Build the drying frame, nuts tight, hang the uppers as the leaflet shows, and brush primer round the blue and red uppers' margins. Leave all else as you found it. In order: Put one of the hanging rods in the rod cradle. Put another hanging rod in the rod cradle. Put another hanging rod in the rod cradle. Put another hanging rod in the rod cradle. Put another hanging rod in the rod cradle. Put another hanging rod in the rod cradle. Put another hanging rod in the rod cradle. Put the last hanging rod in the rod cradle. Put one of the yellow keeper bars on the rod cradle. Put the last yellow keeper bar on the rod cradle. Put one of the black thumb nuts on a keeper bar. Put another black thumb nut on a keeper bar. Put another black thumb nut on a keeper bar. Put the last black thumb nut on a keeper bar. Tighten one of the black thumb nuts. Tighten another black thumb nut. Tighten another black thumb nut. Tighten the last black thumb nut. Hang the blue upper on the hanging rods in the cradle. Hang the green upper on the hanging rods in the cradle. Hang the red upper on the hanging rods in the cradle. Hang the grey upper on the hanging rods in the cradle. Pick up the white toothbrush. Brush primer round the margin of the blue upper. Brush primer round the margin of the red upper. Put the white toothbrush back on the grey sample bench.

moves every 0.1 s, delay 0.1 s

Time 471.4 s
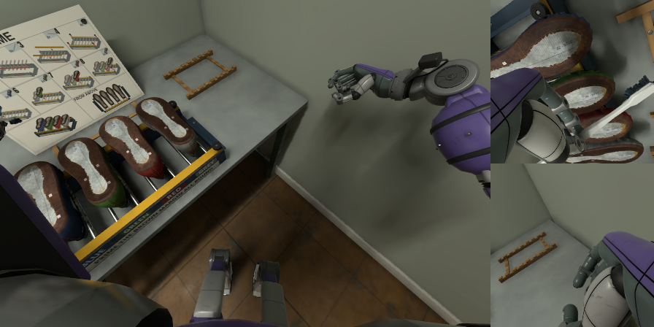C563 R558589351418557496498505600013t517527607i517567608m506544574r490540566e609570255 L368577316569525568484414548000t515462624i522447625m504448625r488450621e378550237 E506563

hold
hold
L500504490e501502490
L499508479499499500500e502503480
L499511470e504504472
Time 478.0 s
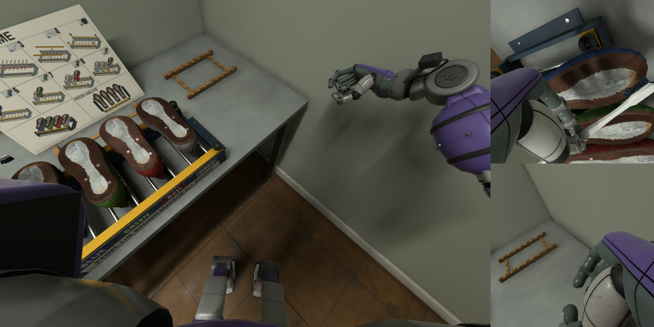C563 R559589351418557496499505600013t517527607i517567608m506544574r490540566e609570255 L366586294568526568483415550000t516462624i520447625m504448624r489449620e379546217 E506563

L509520488
L510516488
L510510496
L510506505
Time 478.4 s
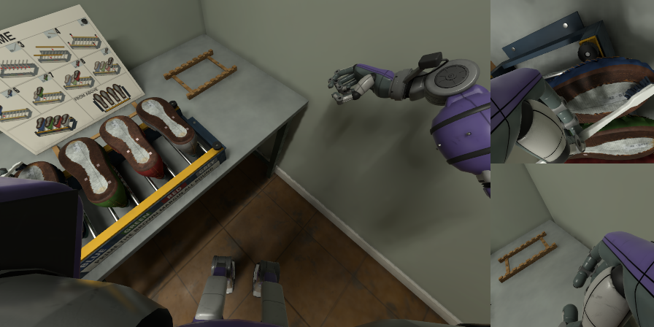C563 R559589351418557496498505600013t517527607i517567608m506544574r490540566e609570256 L368593291568527569483415549000t516462624i520448625m504448625r489448621e381549214 E506563

L513502507
L516499504
L520496499
L523495496
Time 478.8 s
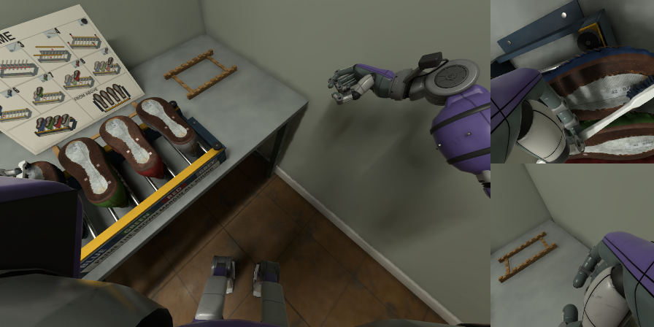C563 R559589351418557496498505600013t517527607i517567608m506544574r490540566e609570255 L374595293567527569484415549000t515462624i520448625m504447625r489447621e382550212 E506563

L523496492e507499483
L523497489
L523497484
L522497480
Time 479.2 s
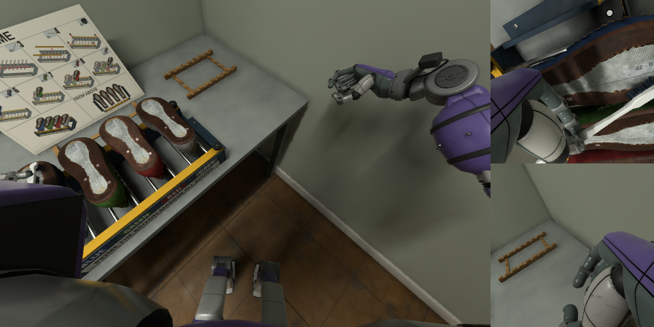C563 R558589351418557496498506600013t517527607i517567608m506544574r490540566e609570255 L384593290567527569484415550000t515462624i520448625m504447625r489447621e386550205 E506563

L521498476
L518498475
L516499474
L516499474
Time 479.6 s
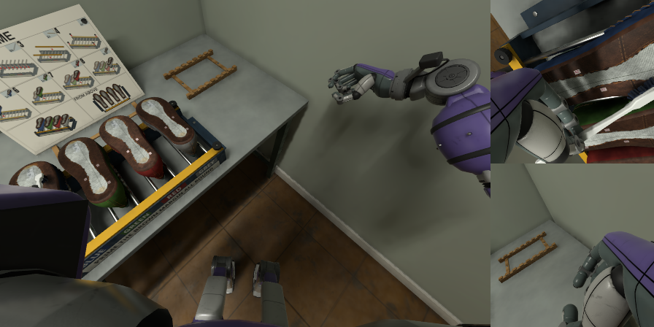C563 R559588351418557496498505600013t517527607i517567608m506544574r490540566e609570255 L393592280567527569484414549000t515462624i520448625m504447625r489447621e392550194 E506563

L516500477
L514498483
L509484491
L505472496
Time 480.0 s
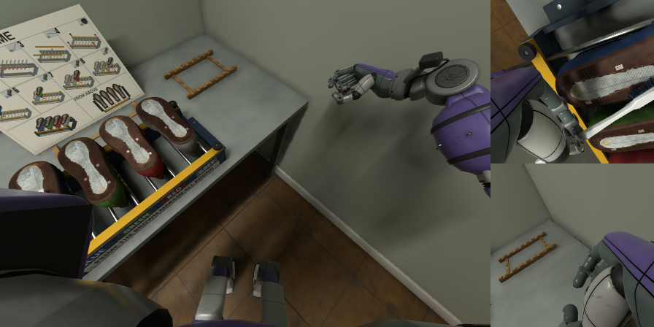C563 R559588351418557496498505600013t517527607i517567608m506544574r490540566e609570255 L399591271567527569484414549000t515462624i520448625m504447625r489447621e400550185 E506563

L502478498
L500492499
hold
hold
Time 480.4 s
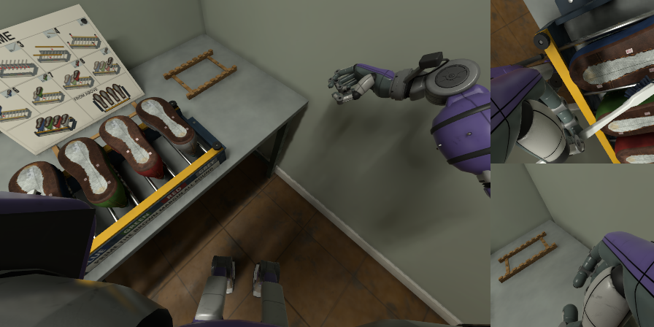C563 R559588351418557496498505600013t517527607i517567608m506544574r490540566e609570255 L400583269567527569484415550000t515462624i520447625m504447625r489448621e401547183 E506563

hold
hold
Lt504465481m500508496r500504498
L499500501
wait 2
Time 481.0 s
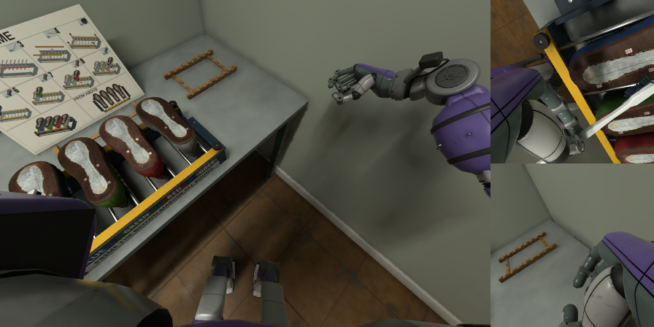C563 R559588351418557496498505600013t517527607i517567608m506544574r490540566e609570255 L400583269568527569484415550000t515462624i520447625m503448625r488448621e400547183 E506563

hold
L495493494
L490486489
L488484487
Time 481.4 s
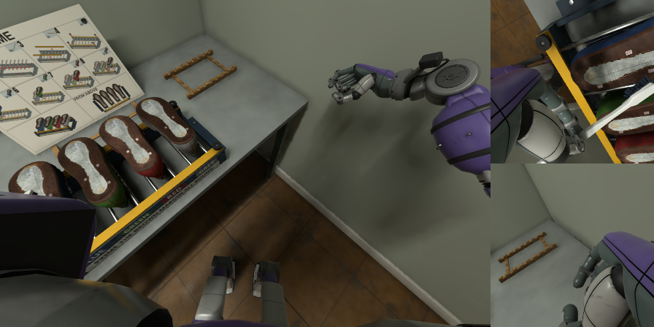C563 R559588351418557496498505600013t517527607i517567608m506544574r490540566e609570255 L399581268568527569483415550000t515462624i520447625m503448625r488449620e400546183 E506563

L489486488
L493491493
hold
hold
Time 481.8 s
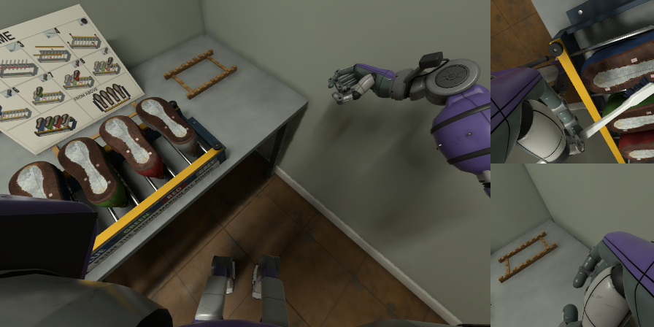C563 R559588351418557496498505600013t517527607i517567608m506544574r490540566e609570255 L395576264567527569484415549000t515462624i520447625m503448625r488449620e401543182 E506563

hold
B499501500
B497505500
B494510500
B491515500
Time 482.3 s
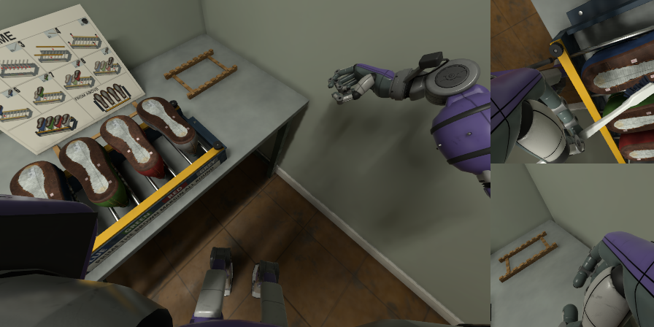C563 R558589351418557496498505600013t517527607i517567608m506544574r490540566e609570255 L395576264567527569484415550000t515462624i520447625m503448625r488449620e401543182 E506563

B488521501
B485525501
B483529500
B481531500
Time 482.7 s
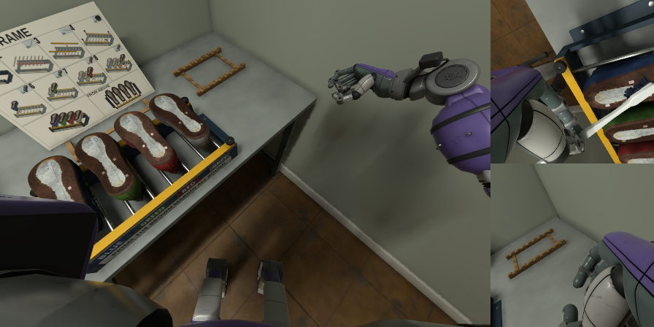C563 R558589351418557496498505600013t517527607i517567608m506544574r490540566e610570256 L395576264567527569484415550000t515462624i520447625m503448625r488449620e402543182 E506563

B479534501
B478536501
B478537501
Lt503465481r500503499 B478537500
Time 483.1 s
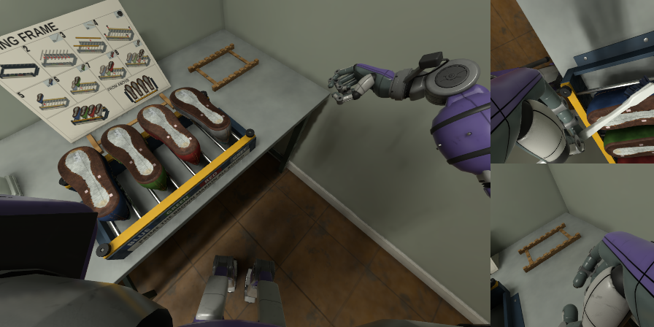C563 R559588351418557496498505600013t517527607i517567608m506544574r490540566e611570257 L395576264568527569483415549000t515462624i520447625m503448625r488449620e403543183 E506563

B478537500
B479535501
L500500500 B480534501
B482531500
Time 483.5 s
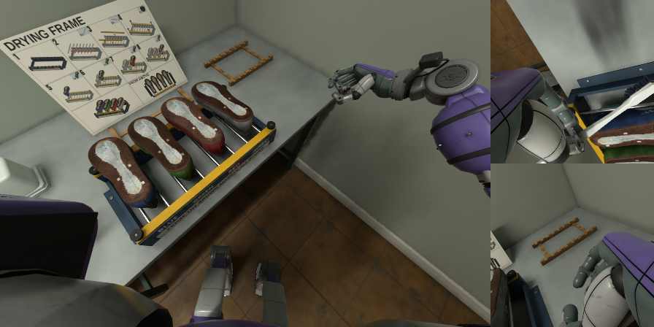C563 R559588351418557496498505600013t517527607i517567608m506544574r490540566e611570256 L395576264568527569483415549000t515462624i520447625m503448625r488448621e403543183 E506563

B484527500
B486522501
B489518501
B492514500
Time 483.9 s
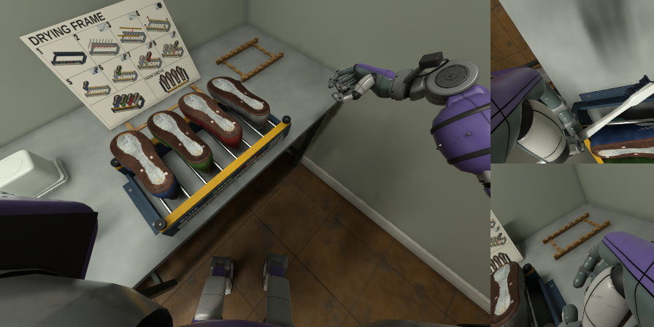C563 R559588351418557496499505600013t517527607i517567608m506544574r490540566e610570256 L395576264568527569483415550000t515462624i520447625m503448625r488448621e402543182 E506563

B495509500
hold
hold
hold
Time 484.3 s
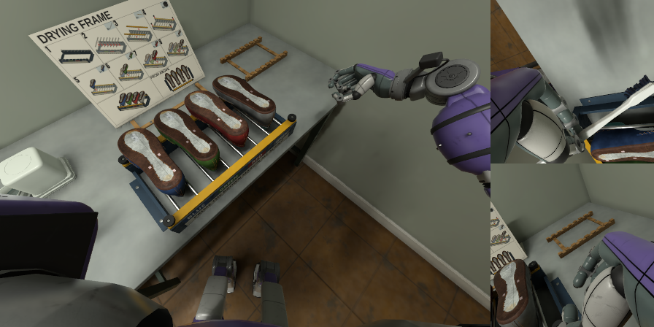C563 R559588351418558496499505600013t517527607i517567608m506544574r490540566e609570255 L395576264568527569483415549000t515462624i520447625m503448625r488448621e401543182 E506563

hold
hold
hold
hold
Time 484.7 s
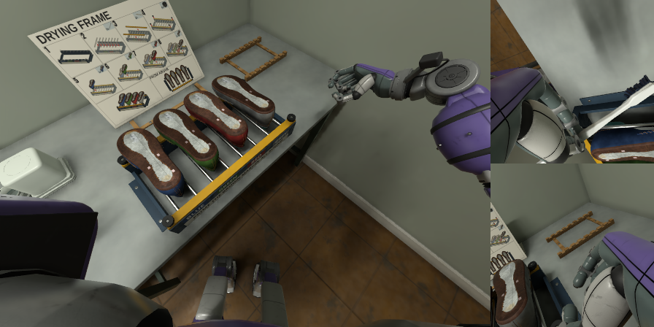C563 R559588351418557496499505600013t517527607i517567608m506544574r490540566e609570255 L395576264568527569483415549000t515462624i520447625m503448625r488448621e401543182 E506563

hold
L488506505501497502500
L474512509503494504500
L465516513504492505500
L460519515505491506500
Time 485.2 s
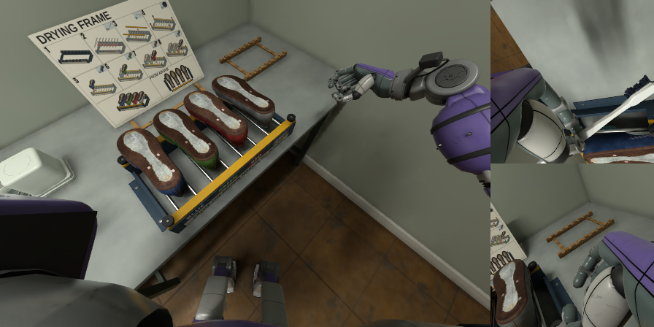C563 R559588351418557496498505600013t517527607i517567608m506544574r490540566e609570255 L390579266564527572484413547000t515462624i520447625m503448625r488448621e400545183 E506563

L458520516505490506500
L457521517504490506500
L458522517502491504500
L459524517501491501500
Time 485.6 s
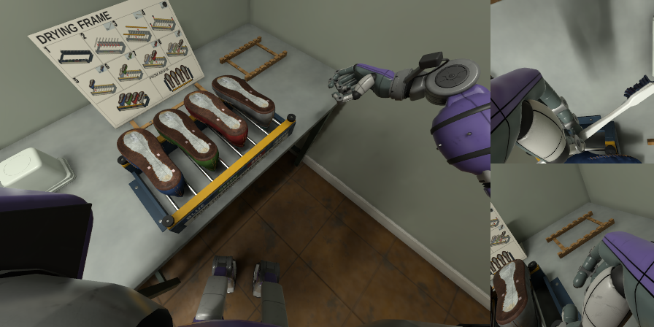C563 R559588351418557496498505600013t517527607i517567608m506544574r490540566e609570255 L371587273552526582485409539000t515462624i520447625m503448625r488448621e395549190 E506563

L461527517499492497500
L464528518497493493500
L469526517496495491500
L475522513496496491500
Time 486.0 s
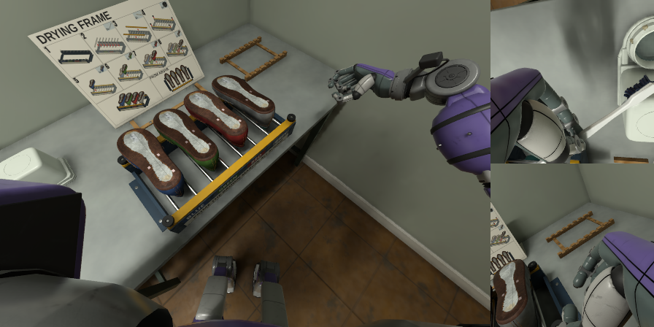C563 R559588351418557496498505600013t517527607i517567608m506544574r490540566e609570255 L354598281544525586477410538000t515462624i520447625m503448625r488448621e387553203 E506563

L487512507
hold
L500500500
hold
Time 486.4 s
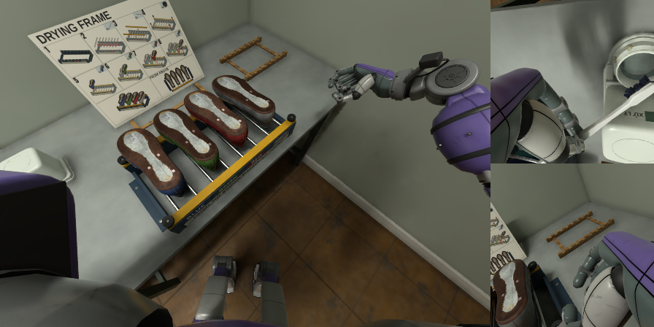C563 R559588351418557496499505600013t517527607i517567608m506544574r490540566e609569255 L348604285543524587468414540000t515462624i520447625m503448625r488448621e383553215 E506563

L499502500
L497512501500501499500
L496522501500501498500t502465481m502509495
L496524502500501498500
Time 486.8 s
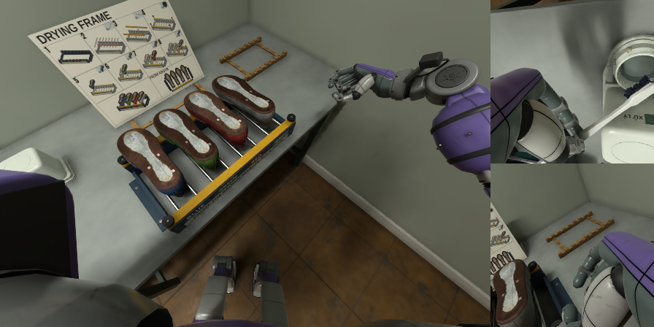C563 R559588351418557496498505600013t517527607i517567608m506544574r490540566e609570255 L347606285543524587468414540000t515462624i520447625m503448625r488448621e382554217 E506563

L496522501
L497514501499500499500
L499507500
hold
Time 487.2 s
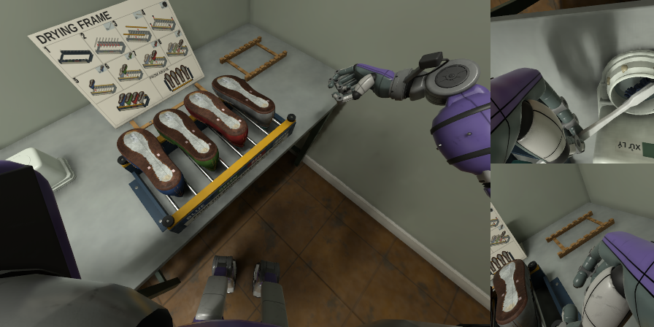C563 R559588351418557496498505600013t517527607i517567608m506544574r490540566e609570255 L346615285545523586466415540000t515462624i520447625m505448625r488448621e381557225 E506563

L500499500
L501491500
L502482499
L503475499
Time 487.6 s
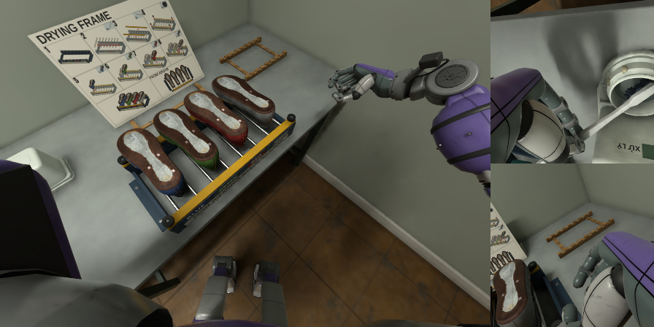C563 R559588351418557496498505600013t517527607i517567608m506544574r490540566e609570255 L346614285544524586466415541000t515462624i520447625m505448625r488448621e381557224 E506563

L504471499
L502481499
L501492499
L500499500
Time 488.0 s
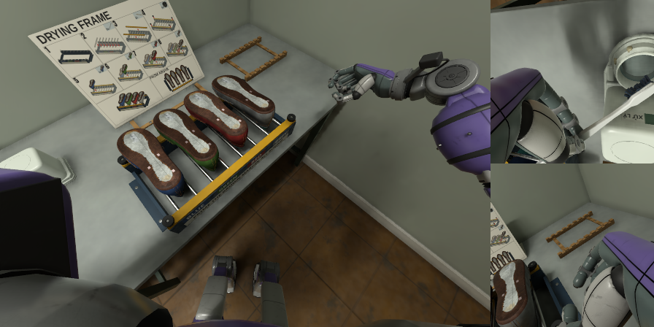C563 R559588351418557496498505600013t517527607i517567608m506544574r490540566e609570255 L347604285544524586466415541000t515462624i520447625m505448625r488448621e381553218 E506563

hold
L499499498
L495491489
L490483477
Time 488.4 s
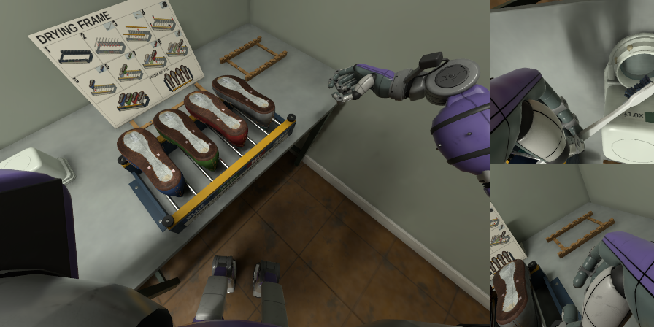C563 R559588351418557496498505600013t517527607i517567608m506544574r490540566e609570255 L347604284544524586466415541000t515462624i520447625m505448625r488448621e382553218 E506563

L489484463
L491490454
L494496457e504491484
L497498465e502494488
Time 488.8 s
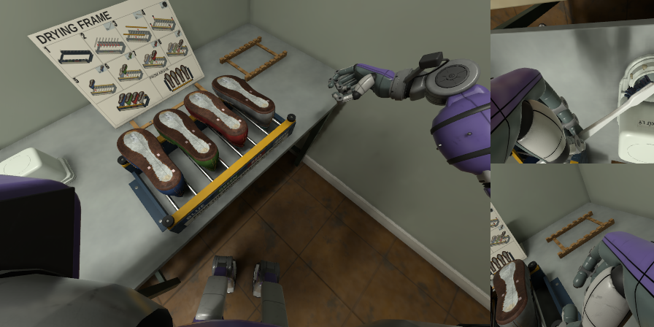C563 R559588351418557496498505600013t517527607i517567608m506544574r490540566e609570255 L343598270544524586466415541000t515462624i520447625m505448625r488448621e382550212 E506563

L499500480
hold
hold
hold
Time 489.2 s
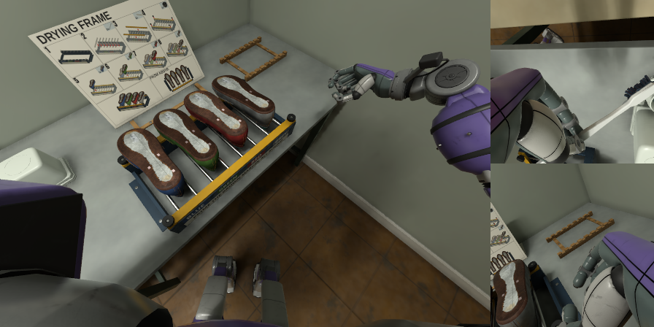C563 R559588351418557496498505600013t517527607i517567608m506544574r490540566e609570255 L342598260544524586466415541000t515462624i520447625m505448625r488448621e383548209 E506563

hold
B502497500
B505493500
B508487500
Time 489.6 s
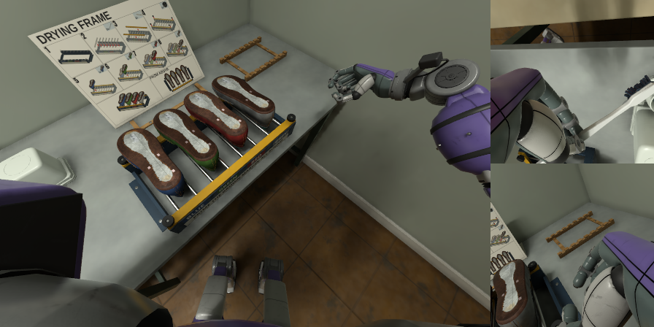C563 R559588351418558496499505600013t517527607i517567608m506544574r490540566e609570256 L342598261545524586466415541000t515462624i520447625m505448625r488448621e383548209 E506563

B511482499
B513477499
B516474499
B518470500
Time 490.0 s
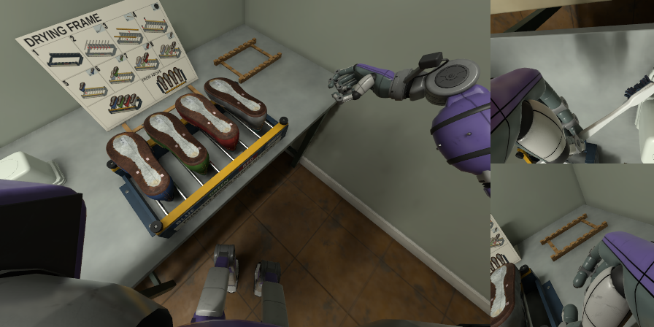C563 R559588351418557496499505600013t517527607i517567608m506544574r490540566e609570255 L342598261545524586466415541000t515462624i520447625m505448625r488448621e383548209 E506563

B520467500
B521465499
B523463499
L500499500 B523463499
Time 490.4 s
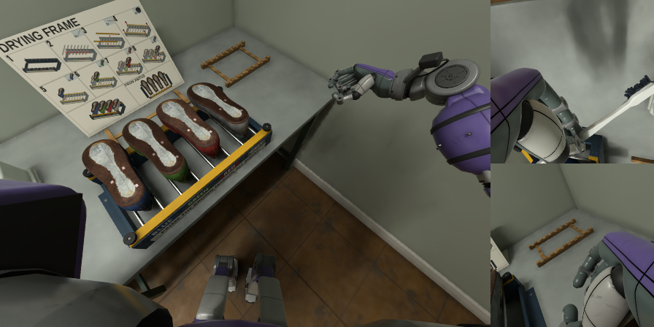C563 R559588351418558496499505600013t517527607i517567608m506544574r490540566e609570255 L342598261545524586466415541000t515462624i520447625m505448625r488448621e383548209 E506563

B523463499
B522464499
B521465499
Lt503465481m499510494r500502499 B519468499
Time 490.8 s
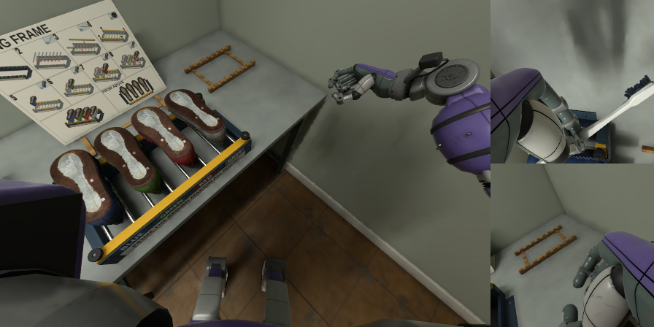C563 R559589351418557496499505600013t517527607i517567608m506544574r490540566e609570255 L342597260545524586466415541000t515462624i520447625m505448625r488448621e383548209 E506563

B518471499
B516474500
Lm501507497 B513479500
B510483500
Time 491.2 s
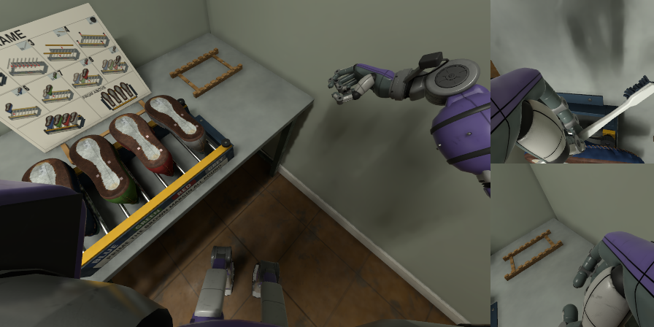C563 R558589351418557496498505600013t517527607i517567608m506544574r490540566e609570255 L342597260544524586466415541000t515462624i520447625m502448624r488449621e383548209 E506563

B507489499
B504494499
hold
hold
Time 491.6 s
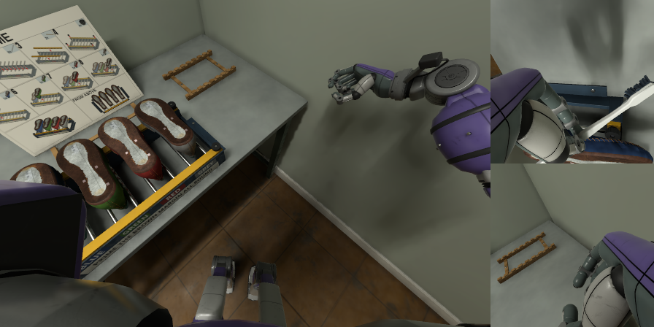C563 R558589351418557496498505600013t517527607i517567608m506544574r490540566e609570255 L342597260544524586466415541000t515462624i520447625m503448625r487448621e383548209 E506563

hold
hold
hold
hold
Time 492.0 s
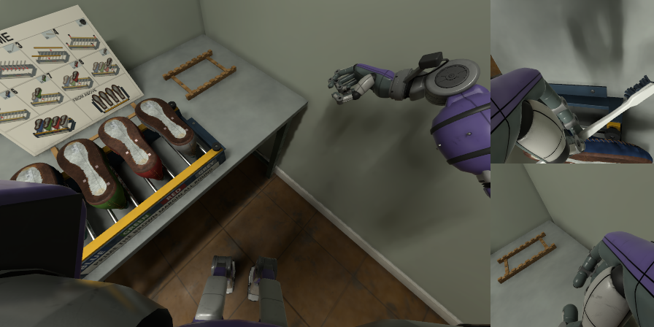C563 R559588351418557496498505600013t517527607i517567608m506544574r490540566e609570255 L342597260544524586466415541000t515462624i520447625m503448625r487448621e383548209 E506563

hold
L507496511500503500500
L515491523500506501500
L521487533500508501500
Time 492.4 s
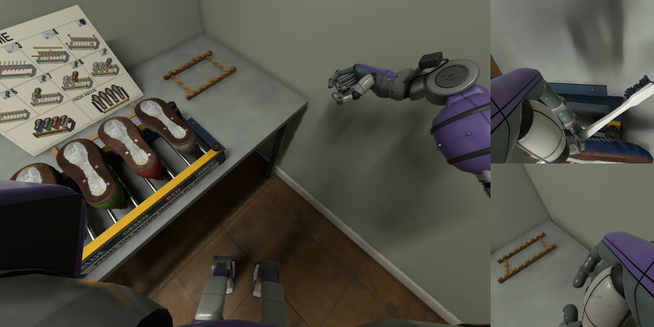C563 R559588351418557496498505600013t517527607i517567608m506544574r490540566e609570256 L343597262546524586467415541000t515462624i520447625m503448625r487448621e383548209 E506563

L523485537499508501500
L524485539500509501500
L525485539500510501500
L526484541500510501500m502508496
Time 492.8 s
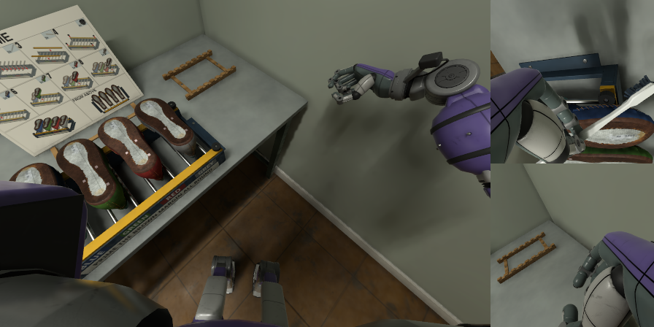C563 R559589351418557496498505600013t517527607i517567608m506544574r490540566e609570255 L353591277556525579473415546000t515462624i520447625m503448625r487448621e382547210 E506563

L524485539500509501500
L521486534500508501500
L516490526500506501500m501509495e494492514
L509494514
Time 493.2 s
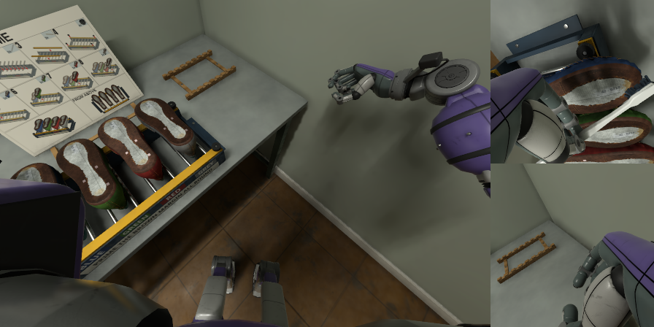C563 R559589351418557496498505600013t517527607i517567608m506544574r490540566e609570255 L364585293565527571482415549000t515462624i520447625m504448625r487448621e379546217 E506563

L503498504500501500500
hold
Lm500510495
L500501500
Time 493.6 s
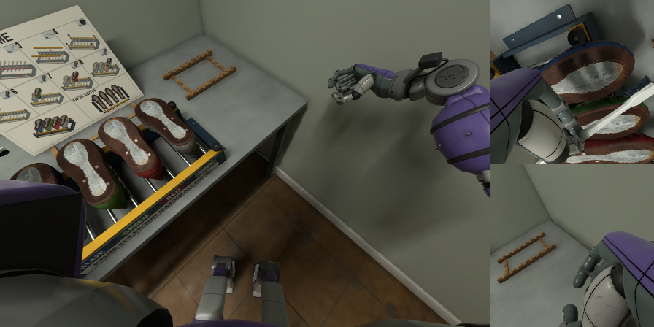C563 R559589351418557496498505600013t517527607i517567608m506544574r490540566e609570256 L366583297567527569483415550000t515462624i520447625m505448625r487448621e379544219 E506563

L500505499
L501511497
L504517494
L508521491
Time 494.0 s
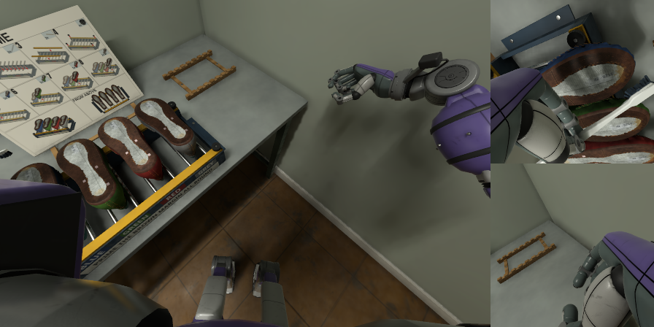C563 R559589351418557496498505600013t517527607i517567608m506544574r490540566e609570255 L367585296567527569483415550000t515462624i520447625m504448625r487448621e379545219 E506563

L510520488
L508516487
L501510487
L495505487
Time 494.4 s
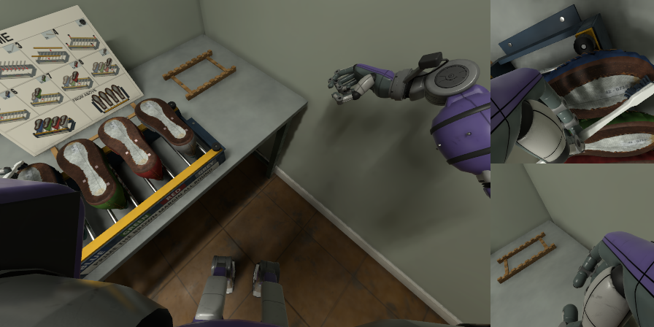C563 R559589351418557496498505600013t517527607i517567608m506544574r490540566e609570255 L370593292567527569483415549000t515462624i520448625m504448625r487448621e381548214 E506563

L494500485
L497498482t503465482i499522489
L501497479
L504496477
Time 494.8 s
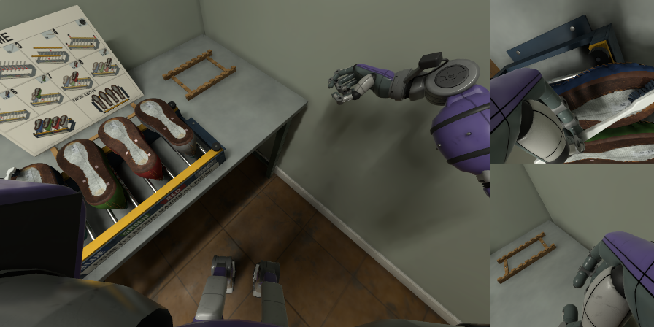C563 R559589351418557496498505600013t517527607i517567608m506544574r490540566e609570255 L368594285567527569484415549000t514462624i520448625m504447625r487446621e383548210 E506563

L508496477
L512496479
L517497479
L522498480e516498474
